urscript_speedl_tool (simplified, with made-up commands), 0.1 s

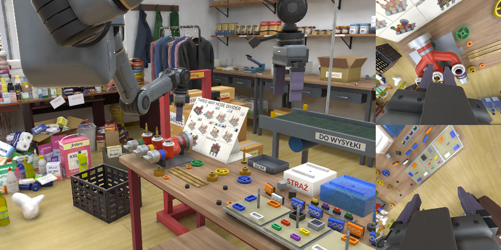R 252 153 888, 0 100 0, 13 0 -99, 94. L -49 391 1632, -7 99 10, -2 10 -100, 28. Base. Camera 606, 0 25 97, 100 2 0

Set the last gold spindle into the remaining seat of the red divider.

right: speedl(in_tool([0.000, 0.000, 0.000, 0.00, 0.00, 0.00]), a=5)
right: rq_move(0)
left: speedl(in_tool([0.101, -0.035, -0.007, -0.27, 0.24, 1.16]), a=5)
left: rq_move(178)
set_base([0.000, 0.000, 0.00])
